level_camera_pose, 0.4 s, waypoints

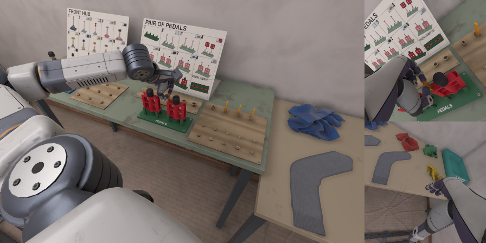R 574 280 -151, 0 100 0, 74 0 68, 96, tips 15 -12 123, 21 106 124, 4 106 125, -13 107 122, -28 104 102. L -54 416 533, 3 100 4, -38 5 -92, 3, tips 18 -34 106, 18 -59 108, 7 -45 66, -10 -41 59, -22 -41 53. Base. Head 47 46. Camera 534, 0 72 70, 100 0 0
R644570212500600500574500568096t500500500i500500500m500500500r500500500l500500500 L486604383503600504462505408003t500500500i500500500m500500500r500500500l500500500 B500500500 E500500

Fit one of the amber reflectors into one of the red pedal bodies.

L486609383503600504462505408000t501499499i500503499l501500500
